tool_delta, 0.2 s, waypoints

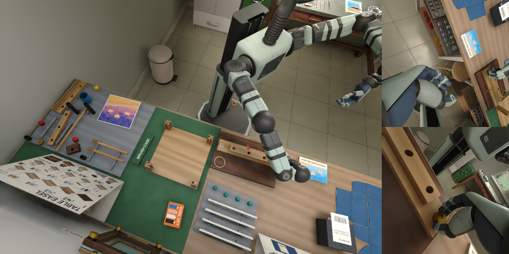R 466 918 235, 1 100 1, 4 -1 100, 22, tips 13 20 104, 20 56 105, 5 55 105, -8 34 55. L 752 718 478, -93 28 -26, -34 -91 24, 20, tips 12 -23 105, 18 -55 105, 3 -55 105, -10 -56 102. Base. Camera 962, 3 91 42, 100 -3 0

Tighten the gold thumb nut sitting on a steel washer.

R501500500500501490484t501507499i499496499m500497499r500500498 L499500499500500500499t500500500i500500500m500501500r500500500 B500500500
